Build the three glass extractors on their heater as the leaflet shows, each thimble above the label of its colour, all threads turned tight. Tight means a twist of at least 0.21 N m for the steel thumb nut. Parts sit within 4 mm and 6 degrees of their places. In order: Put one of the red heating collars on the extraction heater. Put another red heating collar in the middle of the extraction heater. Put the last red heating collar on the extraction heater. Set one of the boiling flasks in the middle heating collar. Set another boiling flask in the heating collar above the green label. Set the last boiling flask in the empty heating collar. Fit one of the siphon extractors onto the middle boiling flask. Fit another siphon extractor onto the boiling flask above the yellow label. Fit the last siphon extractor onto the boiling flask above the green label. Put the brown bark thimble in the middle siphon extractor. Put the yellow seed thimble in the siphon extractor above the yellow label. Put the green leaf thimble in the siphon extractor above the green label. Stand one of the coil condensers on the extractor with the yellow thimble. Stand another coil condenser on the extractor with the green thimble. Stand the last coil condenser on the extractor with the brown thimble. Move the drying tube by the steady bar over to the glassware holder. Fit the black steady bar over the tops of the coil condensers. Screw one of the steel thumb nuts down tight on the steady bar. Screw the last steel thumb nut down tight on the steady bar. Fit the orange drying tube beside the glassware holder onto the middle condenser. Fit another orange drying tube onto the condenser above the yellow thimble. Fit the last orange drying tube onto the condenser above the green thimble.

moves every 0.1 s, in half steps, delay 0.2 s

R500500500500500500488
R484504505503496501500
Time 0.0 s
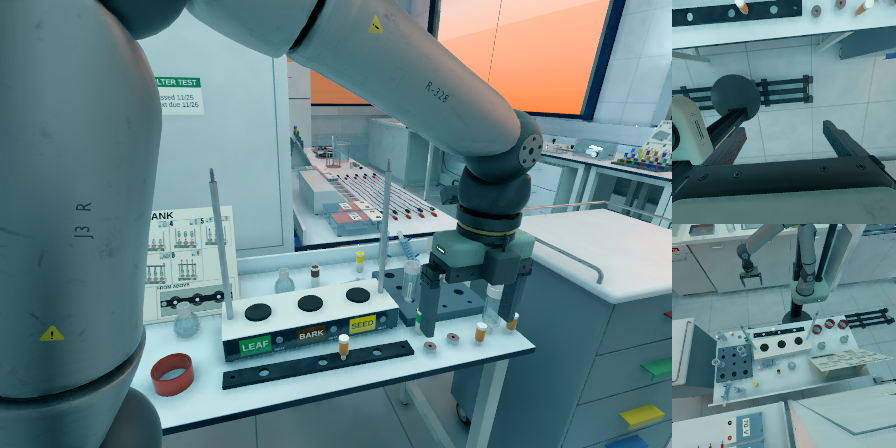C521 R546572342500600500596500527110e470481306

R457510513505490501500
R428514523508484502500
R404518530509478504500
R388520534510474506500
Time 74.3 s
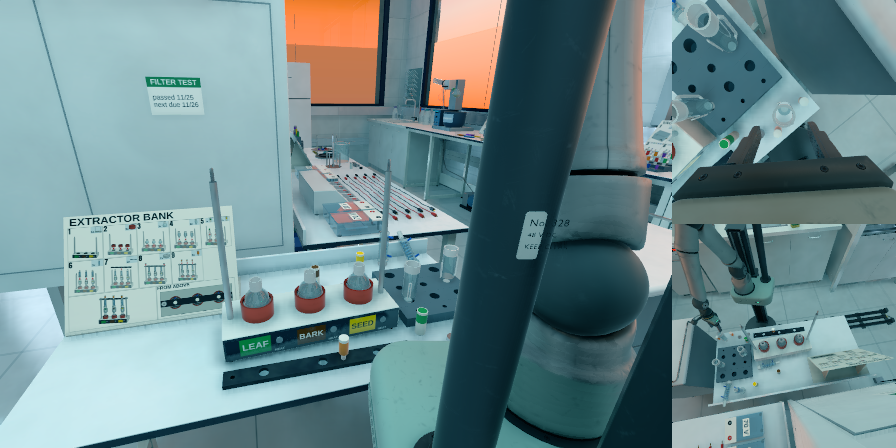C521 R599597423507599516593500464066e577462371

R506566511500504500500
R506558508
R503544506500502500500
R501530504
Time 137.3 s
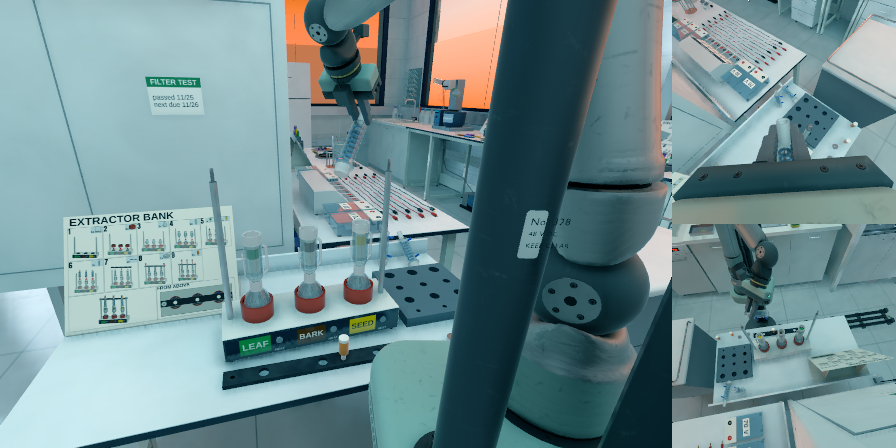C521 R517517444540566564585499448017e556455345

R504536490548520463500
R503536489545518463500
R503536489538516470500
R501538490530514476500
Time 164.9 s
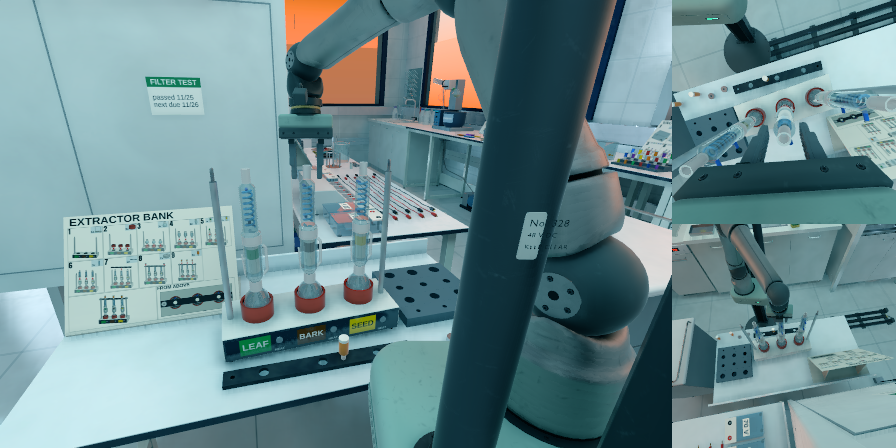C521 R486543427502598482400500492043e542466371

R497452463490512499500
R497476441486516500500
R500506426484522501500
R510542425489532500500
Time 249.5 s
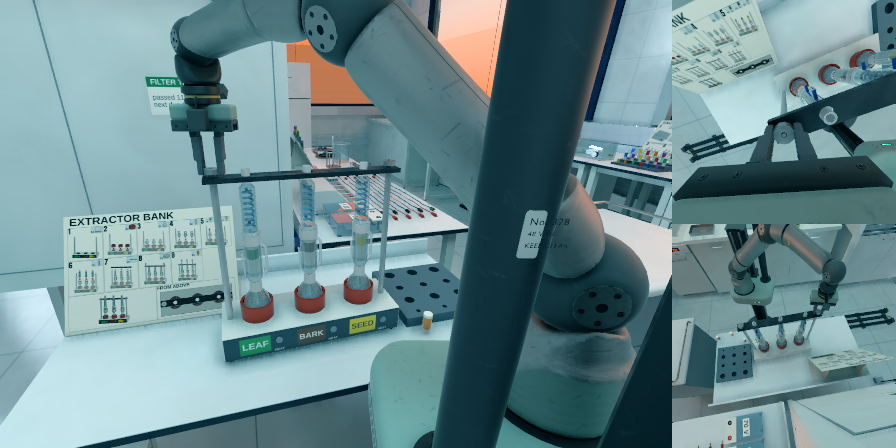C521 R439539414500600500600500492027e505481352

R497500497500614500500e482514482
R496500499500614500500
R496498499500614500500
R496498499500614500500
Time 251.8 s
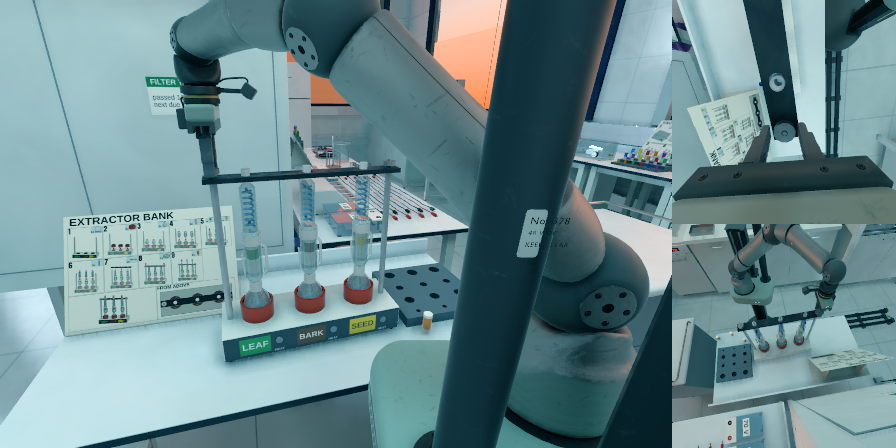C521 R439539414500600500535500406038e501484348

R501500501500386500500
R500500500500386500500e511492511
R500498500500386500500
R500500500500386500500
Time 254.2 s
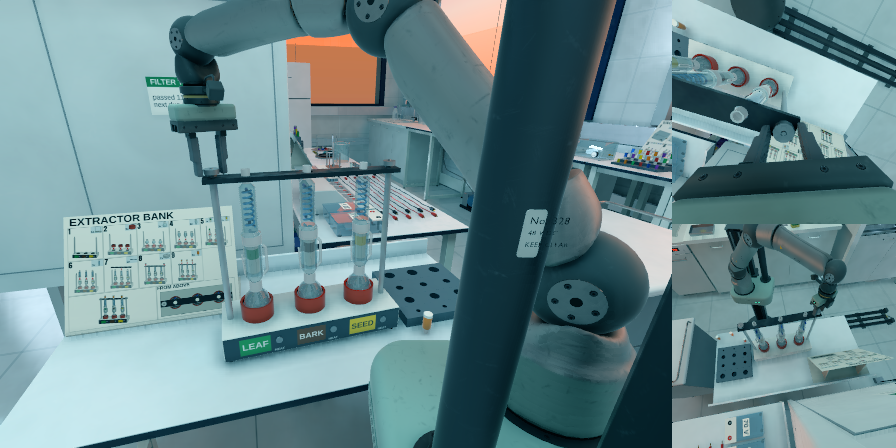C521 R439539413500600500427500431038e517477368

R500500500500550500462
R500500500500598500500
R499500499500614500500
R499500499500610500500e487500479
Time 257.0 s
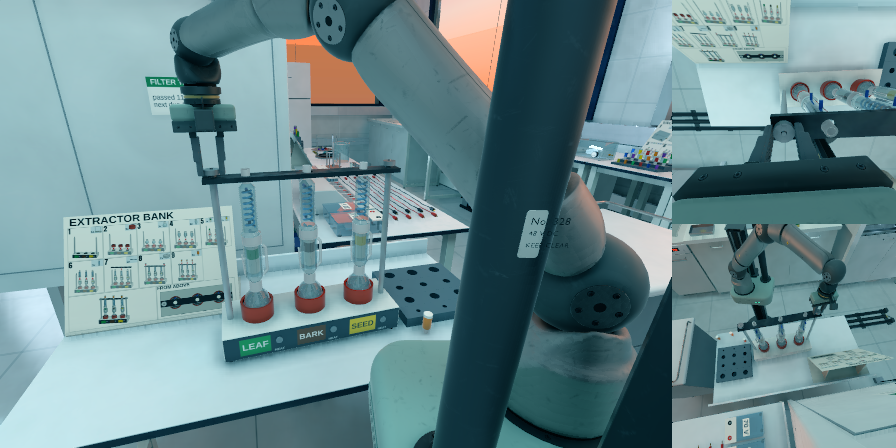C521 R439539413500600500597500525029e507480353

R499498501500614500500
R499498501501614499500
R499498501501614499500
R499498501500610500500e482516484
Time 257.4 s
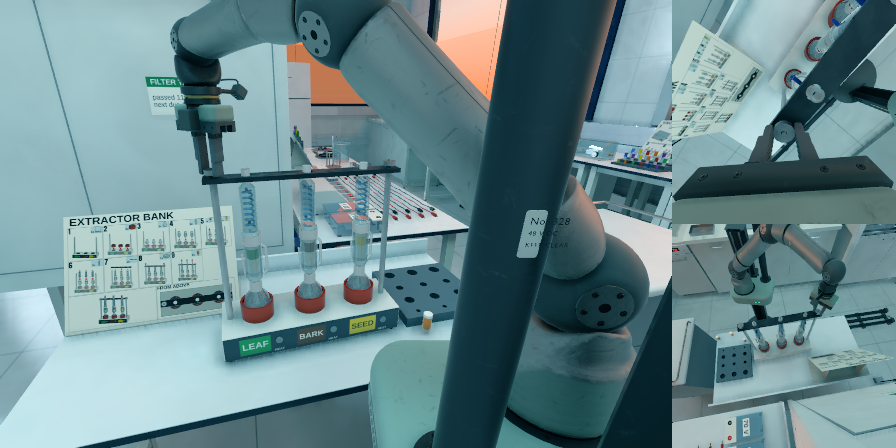C521 R439539413500600499581500441029e504482350

R499498501500582500500
R500498500500554500500
R500498500500540500500
R500498500500538500500
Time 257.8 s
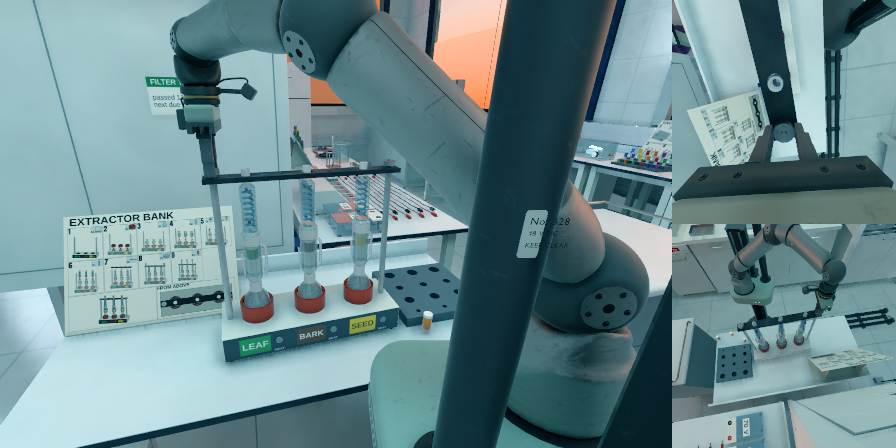C521 R439539413500600500517500401029e500485347

R500498500500538500500
R500498500500542500500
R500498500500570500500
R500498500500592500500
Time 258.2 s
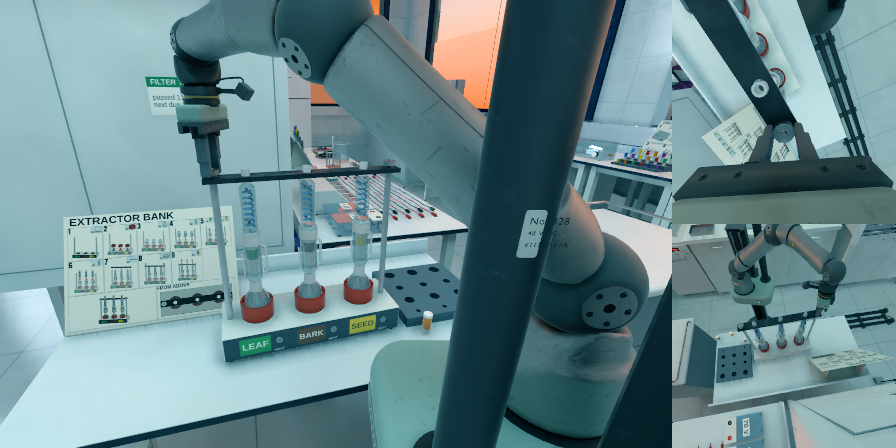C521 R439539413500600500486500401029e499486346

R500498500500562500500
R500498500500520500500
hold
hold
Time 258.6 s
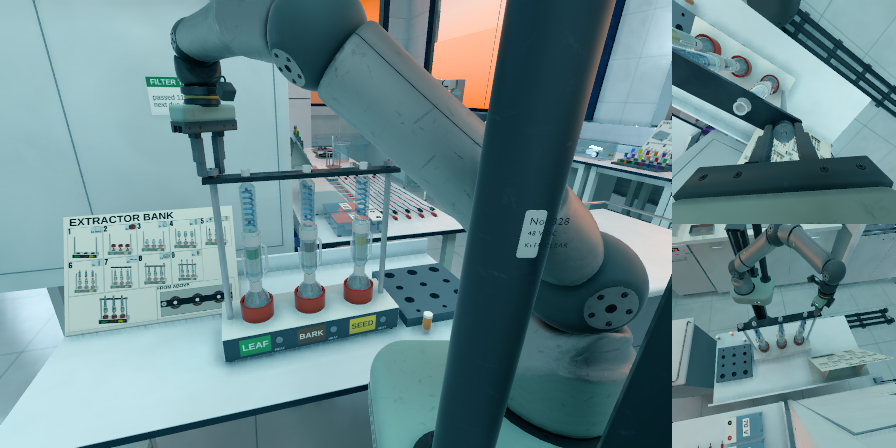C521 R439539413500600500439500421029e498488345

hold
hold
R499496499
hold
hold
R500500500
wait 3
R499498499500452500510
R499496499500402500509
R500496500500386500500
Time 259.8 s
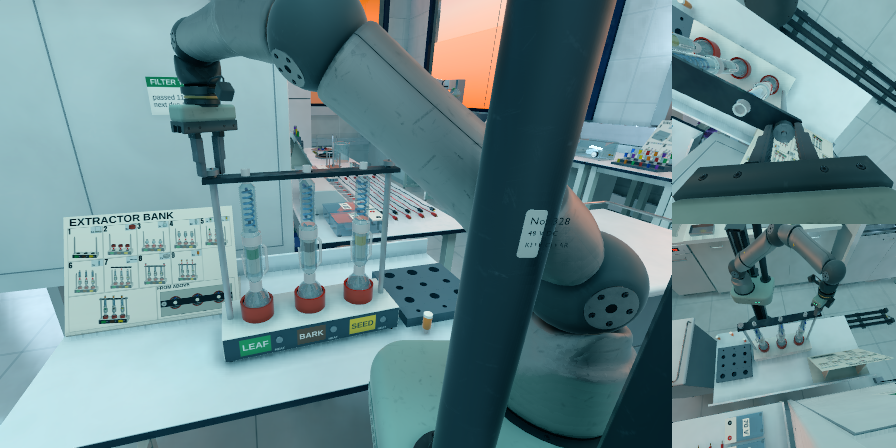C521 R439539413500600500438500421029e497488345

R501498501500386500500
R500500500500384500500e513488510
R500500500500384500500
R500500500500384500500
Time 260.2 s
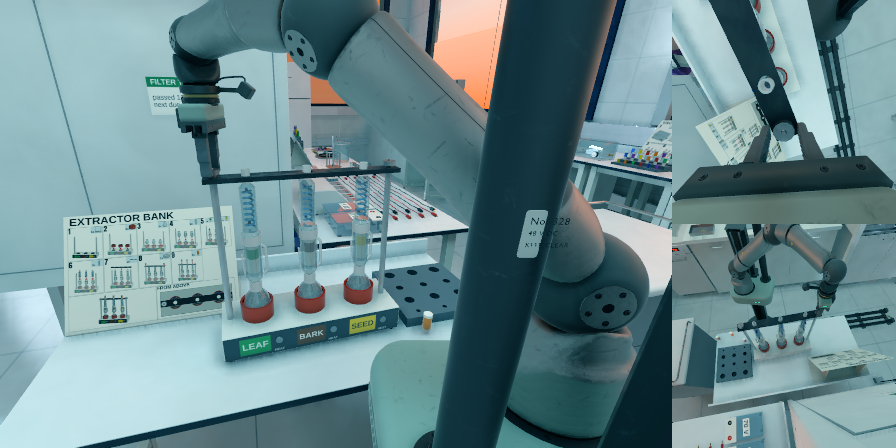C521 R439538413500600500514500401038e501484348

R501498501499384501500
R500500500500384500500
R499500499500384500500e513492510
R500500500500384500500
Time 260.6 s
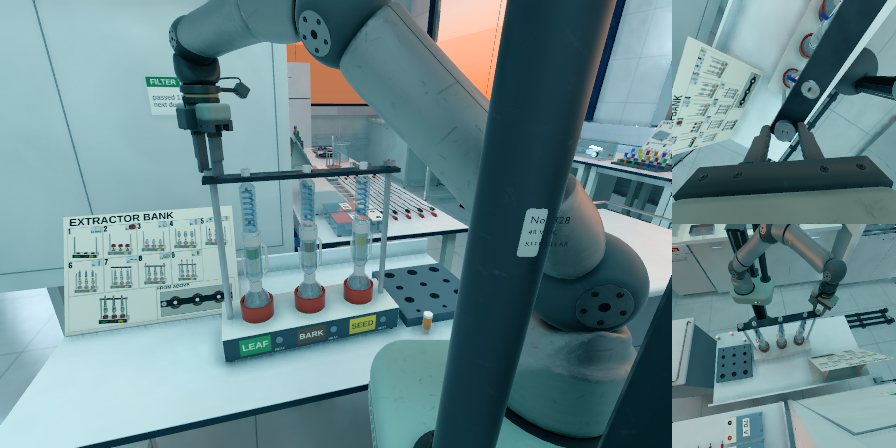C521 R439538413500600500586500449038e504482351

R500500500500386500500
R500500500500386500500
R500500500500384500500
R500500500500384500500e510496513
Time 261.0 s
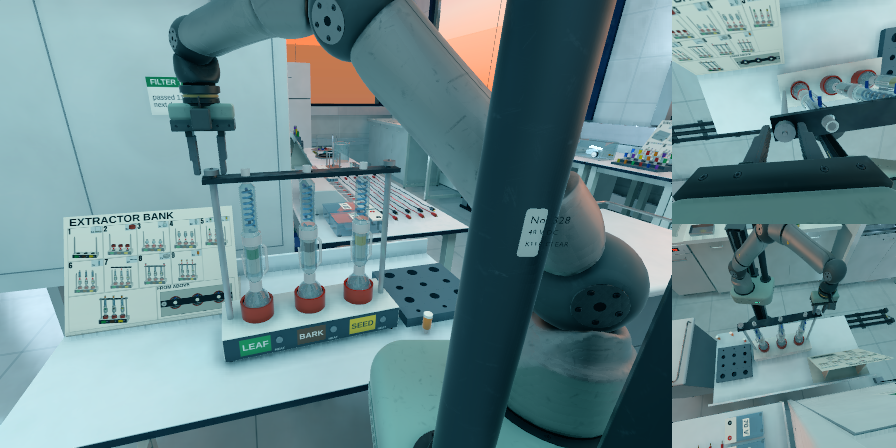C521 R439538413500600500594500534038e507480354

R500500500500384500500
R500500500500384500500
R501500501500384500500
R500500500500386500500
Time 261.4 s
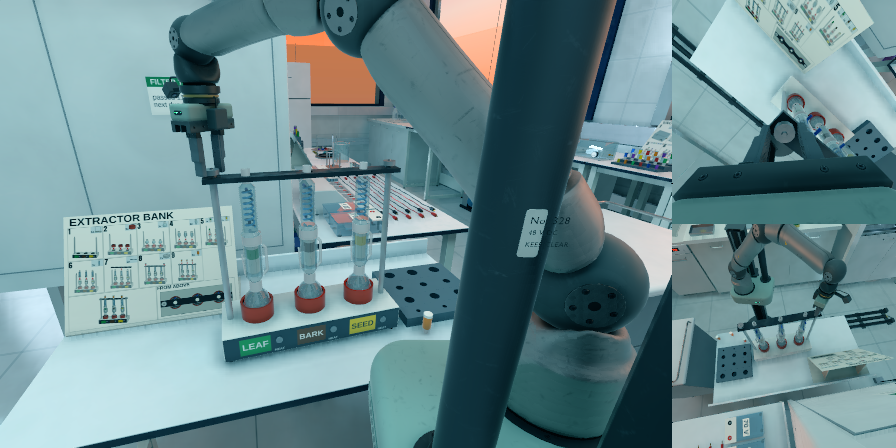C521 R439538413500600500521500598038e511478358

R499500499500386500500e508498511
R500500500500384500500
R500500500500384500500
R501500501500384500500
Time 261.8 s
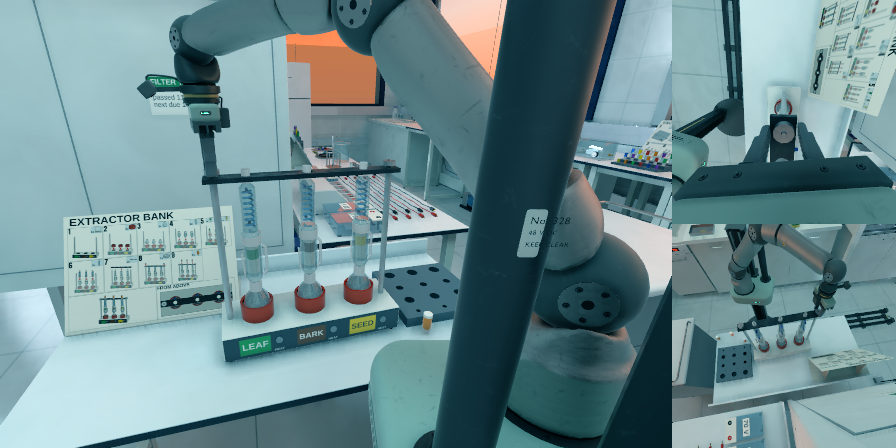C521 R439538413500600500438500579038e513477362

R500500500500386500500
R499500499500386500500
R500500500500392500500e507500510
R500500500500434500500
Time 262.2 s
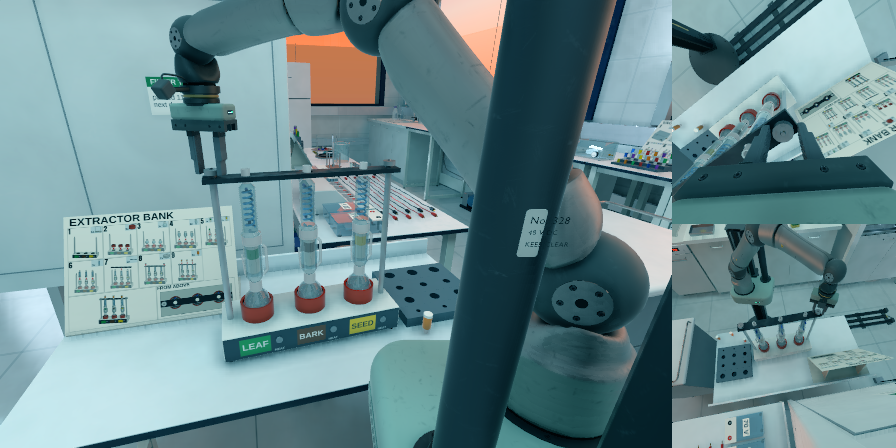C521 R439538413500600500401500513038e515477365

R500498500500478500500
hold
hold
hold
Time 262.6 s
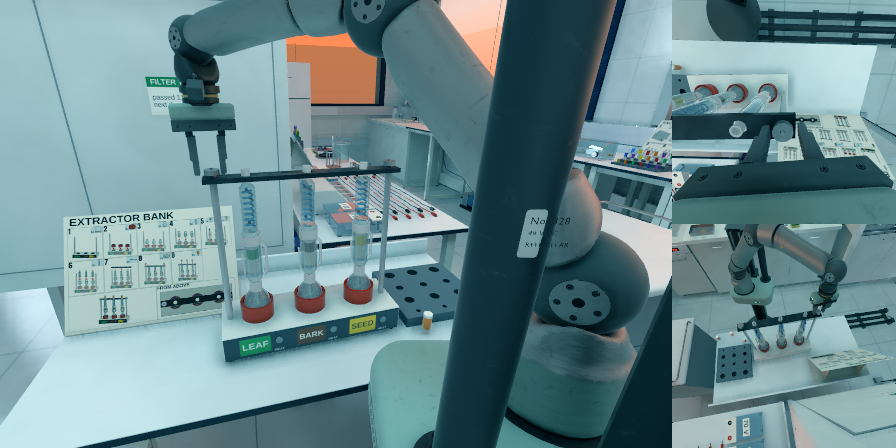C521 R439538413500600500408500462038e516477367

hold
R500502500
hold
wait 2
R500500500500500500462
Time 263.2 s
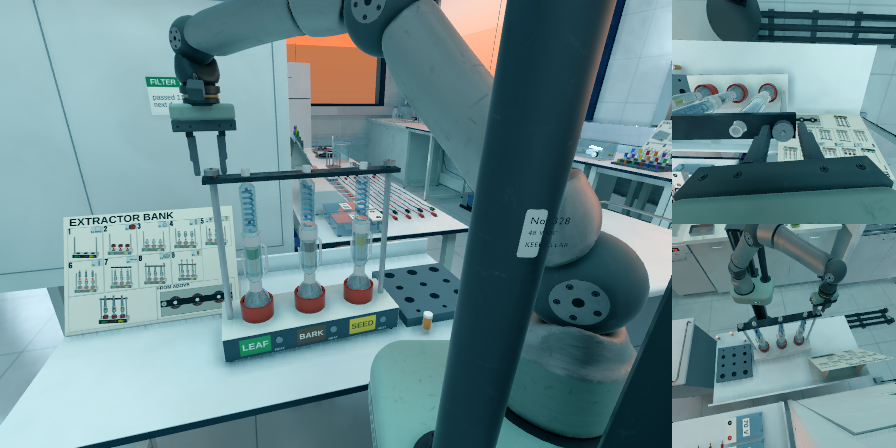C521 R439539413500600500408500462038e516477367

hold
R499500499
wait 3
R499500499499546501500
R499500499499592501500
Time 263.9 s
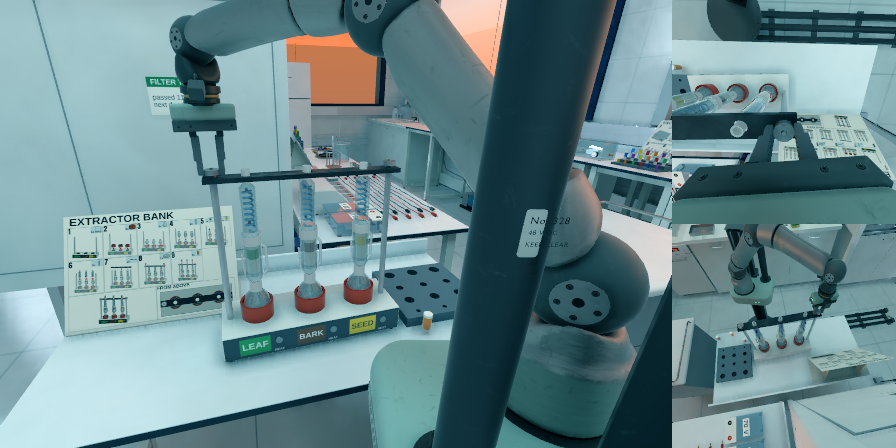C521 R439539413500600500408500462029e516477367

R499500499500608500500
R499500499500610500500
R499500499500610500500
R499500499500610500500e484504479
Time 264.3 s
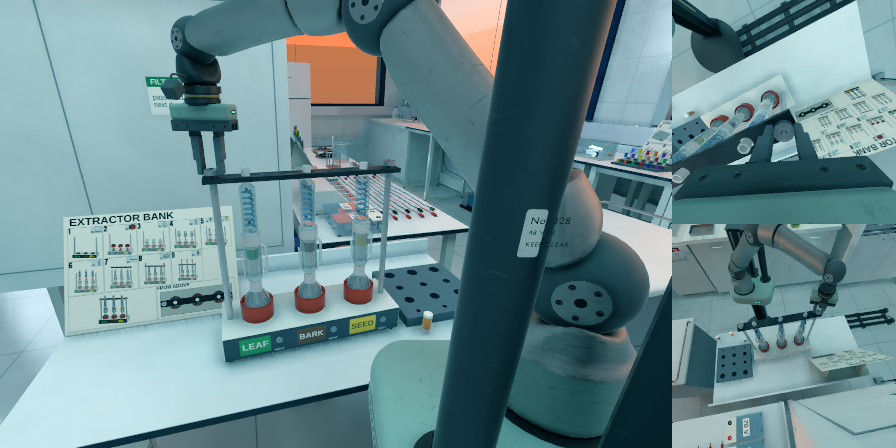C521 R439539413500600500401500516029e515477365

R497500500500610500500
R497500500500610500500
R500500500500610500500
R500500500500610500500
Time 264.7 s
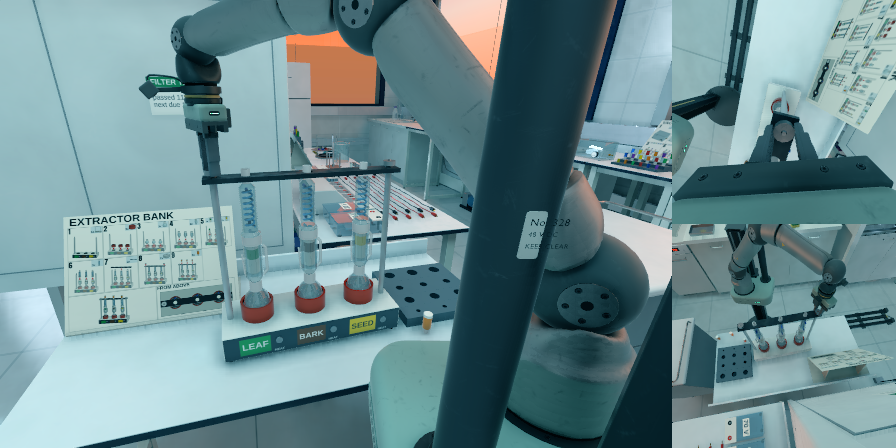C521 R439539413500600500447500585028e513478361

R500500500500610500500
R500500500500610500500e483506483
R500500500499610499500
R499500499499610499500
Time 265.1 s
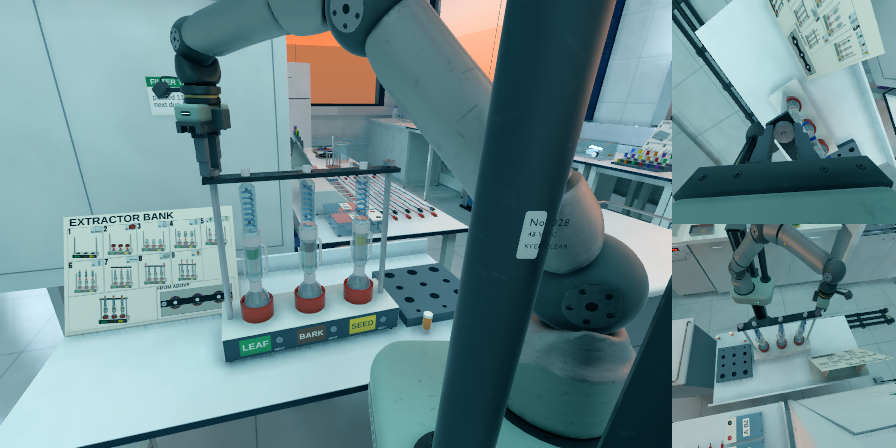C521 R439539413500600500528500596027e511478358

R499500499500610500500
R499500499500610500500
R499500499500610500500e484508482
R499500499500610500500
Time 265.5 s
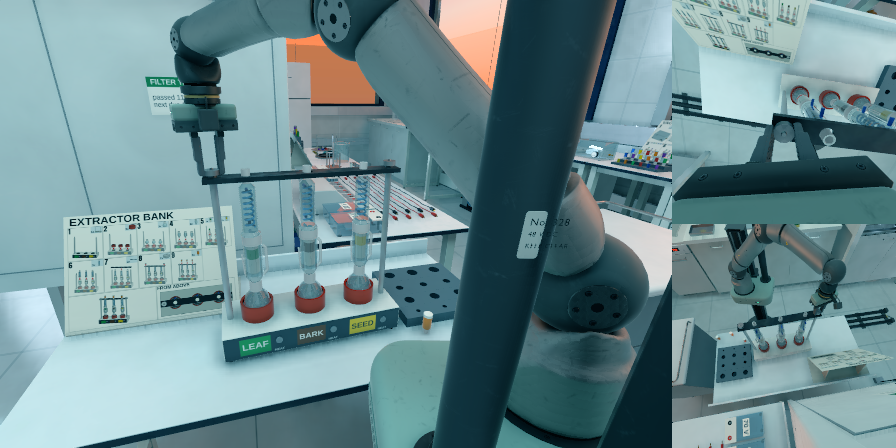C521 R439539413500600500590500543027e508480354

R499500499500612500500
R499500501500456500500
hold
hold
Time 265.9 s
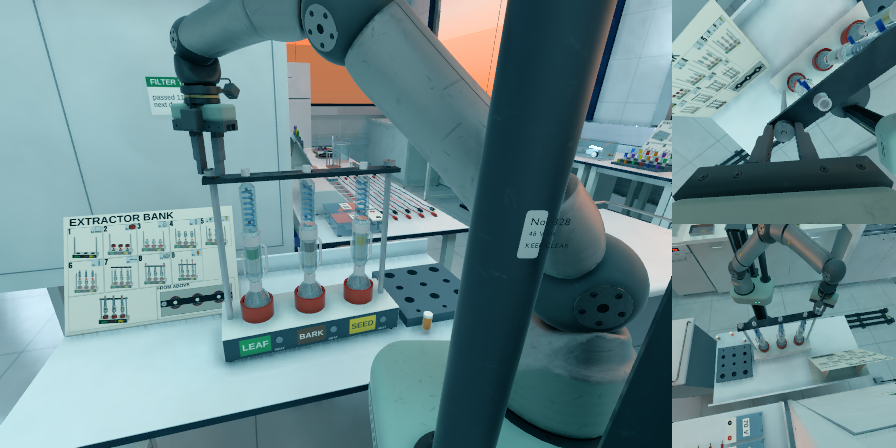C521 R439539413500600500593500462030e505481351

hold
hold
R500500500500542500500
R500500500500578500500
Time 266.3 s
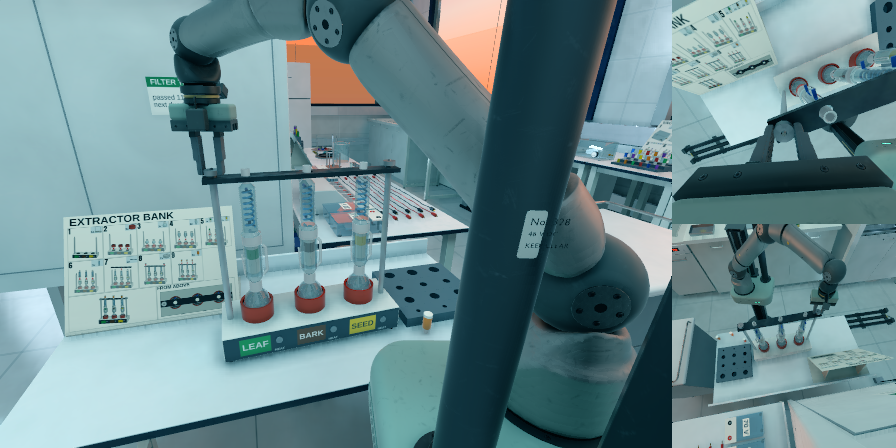C521 R439539413500600500600500501028e506480353

R500500500500558500500
R499502501500522500500
hold
hold
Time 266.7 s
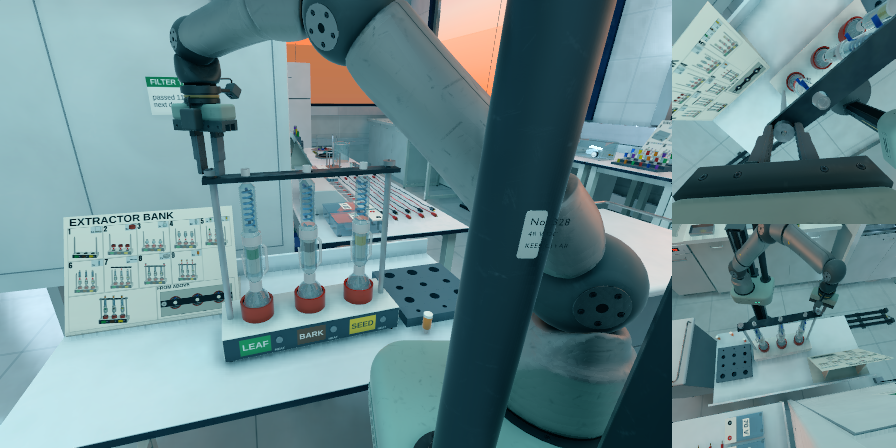C521 R439539413500600500594500466030e505481352

R500502500500500500523
hold
hold
hold
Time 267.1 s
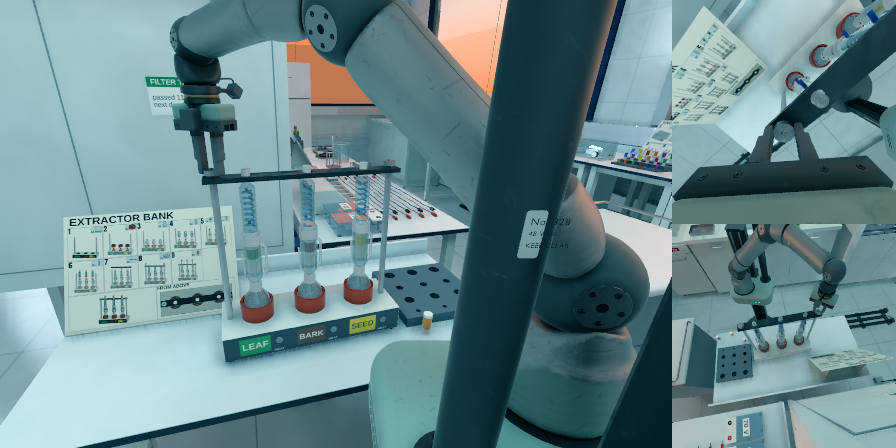C521 R439539413500600500593500464037e505481352

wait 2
R504472499e501498496
R510446496501498501500
R525440489503496500500
R544450482503492497500
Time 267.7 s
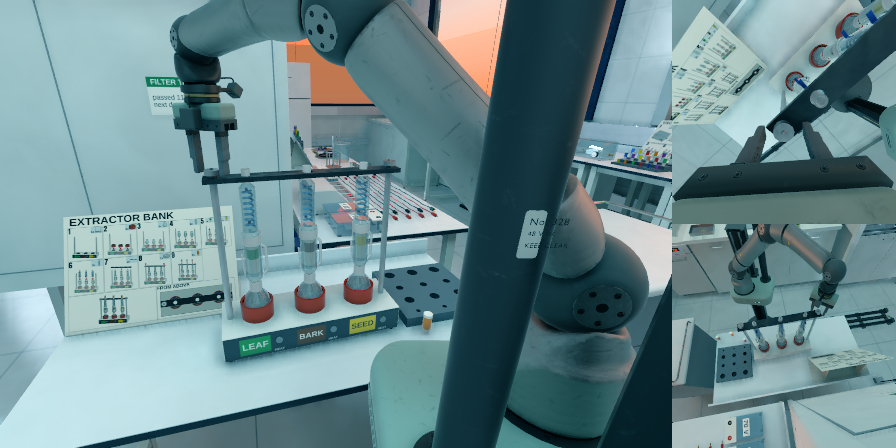C521 R440537413500600500593500464052e505481351

R566472473504488499500
R585494466504486499500
R600518468506484497500
R605538475506484497500
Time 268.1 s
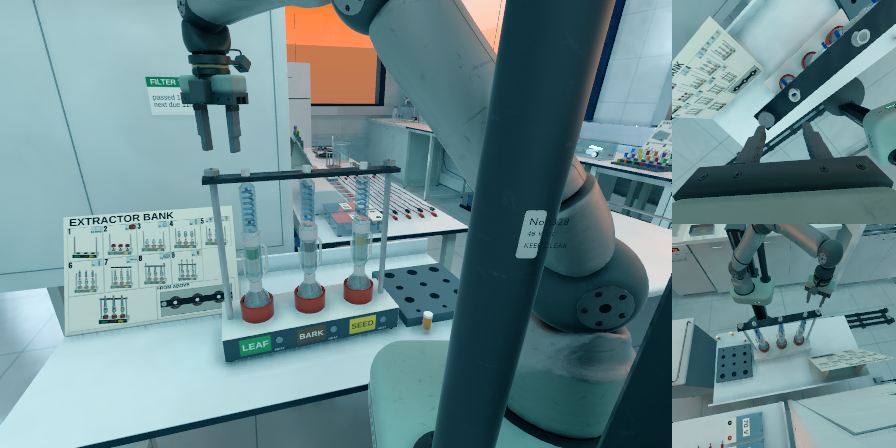C521 R452526408500600503596500471052e519468343

R603552485504486499500
R599562494504488499500
R592572504501490499500
R588578511500492500500e535488501
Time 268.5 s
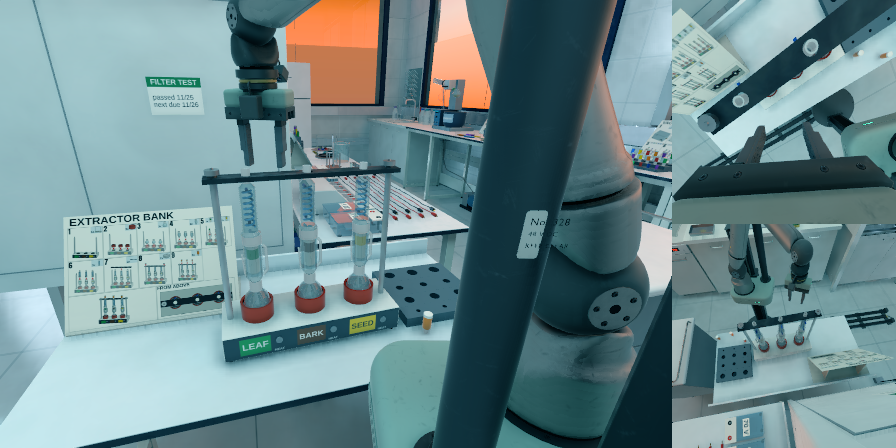C521 R472534404501600506598501481052e535460338

R583582518e518494504
R579586520500496497500e507500510
R575586524500496497500e493504516
R574586526500496500500e483506520
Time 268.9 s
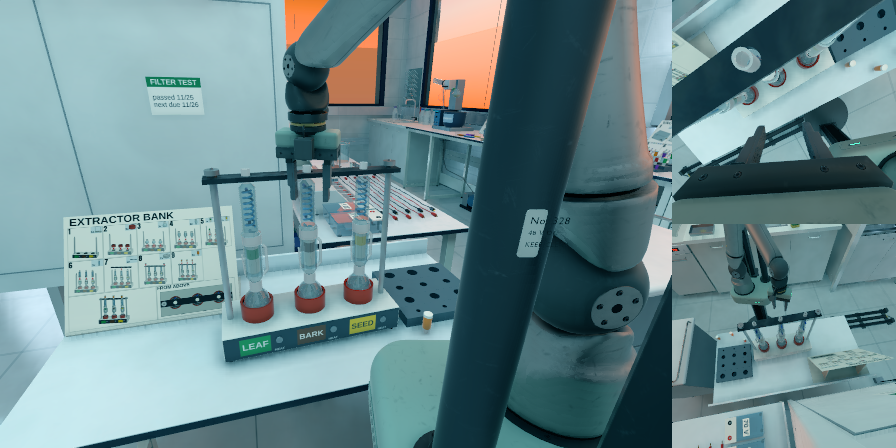C521 R491551406500600507599501487052e545456338

R575586524499496501500e476510527
R576586526
R579586526500496500500
R581584524499494499500
